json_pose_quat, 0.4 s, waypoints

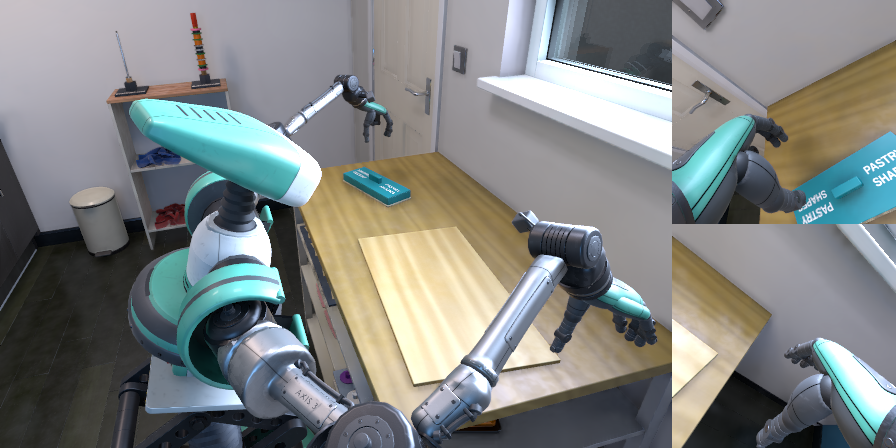R 591 -349 194, 0 0 -100, 100 -1 0, 96, tips 15 -12 123, 21 106 124, 4 106 125, -13 107 122, -28 104 102. L 607 666 181, 3 2 -100, -95 -30 -3, 70, tips 15 -4 124, 23 -89 125, 7 -89 125, -10 -40 66, -21 -39 60. Base. Camera 115 -746 696, 20 84 -50, 97 -25 -5
{"right": {"position": [0.591, -0.349, 0.194], "rotation": [0.001, -0.710, -0.704, -0.001], "gripper": 0.096, "thumb": [0.015, -0.012, 0.123], "index": [0.021, 0.106, 0.124], "middle": [0.004, 0.106, 0.125], "ring": [-0.013, 0.107, 0.122], "little": [-0.028, 0.104, 0.102]}, "left": {"position": [0.607, 0.666, 0.181], "rotation": [0.018, -0.807, 0.591, -0.004], "gripper": 0.070, "thumb": [0.015, -0.004, 0.124], "index": [0.023, -0.089, 0.125], "middle": [0.007, -0.089, 0.125], "ring": [-0.010, -0.040, 0.066], "little": [-0.021, -0.039, 0.060]}, "base": [0.000, 0.000, 0.000]}

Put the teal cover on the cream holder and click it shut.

{"done": true}
